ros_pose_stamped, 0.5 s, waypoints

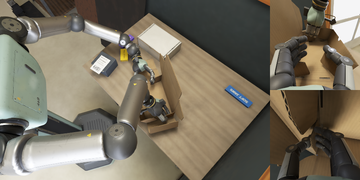R 613 -159 59, 41 -33 -85, 8 94 -32, 0, tips 0 -10 144, 23 6 146, 0 7 146, -23 7 145. L 571 42 95, 7 -100 -7, -98 -5 -21, 42, tips 0 31 145, 23 -28 147, 0 -29 147, -23 -29 146. Base. Camera 496 -374 967, 0 41 -91, 96 -25 -11
right_pose: {position: {x: 0.6131, y: -0.1593, z: 0.0594}, orientation: {x: 0.005, y: 0.963, z: -0.169, w: 0.212}}
right_gripper: {position: 0.0000}
right_thumb: {thumb_x: 0.0000, thumb_y: -0.0098, thumb_z: 0.1443}
right_index: {index_x: 0.0230, index_y: 0.0064, index_z: 0.1461}
right_middle: {middle_x: 0.0000, middle_y: 0.0066, middle_z: 0.1457}
right_ring: {ring_x: -0.0230, ring_y: 0.0067, ring_z: 0.1446}
left_pose: {position: {x: 0.5714, y: 0.0422, z: 0.0954}, orientation: {x: 0.479, y: -0.551, z: 0.546, w: 0.411}}
left_gripper: {position: 0.0417}
left_thumb: {thumb_x: 0.0000, thumb_y: 0.0307, thumb_z: 0.1446}
left_index: {index_x: 0.0230, index_y: -0.0285, index_z: 0.1467}
left_middle: {middle_x: 0.0000, middle_y: -0.0287, middle_z: 0.1467}
left_ring: {ring_x: -0.0230, ring_y: -0.0289, ring_z: 0.1463}
base: {forward: 0.0000, left: 0.0000, turn_left: 0.000}

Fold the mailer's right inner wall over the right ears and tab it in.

right_pose: {position: {x: 0.6126, y: -0.1616, z: 0.0551}, orientation: {x: 0.007, y: 0.964, z: -0.174, w: 0.200}}
right_thumb: {thumb_x: 0.0000, thumb_y: 0.0132, thumb_z: 0.1310}
right_index: {index_x: 0.0230, index_y: -0.0066, index_z: 0.1401}
right_middle: {middle_x: 0.0000, middle_y: -0.0054, middle_z: 0.1404}
right_ring: {ring_x: -0.0230, ring_y: -0.0028, ring_z: 0.1415}
left_pose: {position: {x: 0.5705, y: 0.0490, z: 0.1129}, orientation: {x: 0.493, y: -0.542, z: 0.530, w: 0.427}}
left_gripper: {position: 0.0410}
left_thumb: {thumb_x: 0.0000, thumb_y: 0.0304, thumb_z: 0.1445}
left_index: {index_x: 0.0230, index_y: -0.0281, index_z: 0.1468}
left_middle: {middle_x: 0.0000, middle_y: -0.0289, middle_z: 0.1467}
left_ring: {ring_x: -0.0230, ring_y: -0.0292, ring_z: 0.1470}
base: {forward: 0.0001, left: 0.0000, turn_left: 0.000}
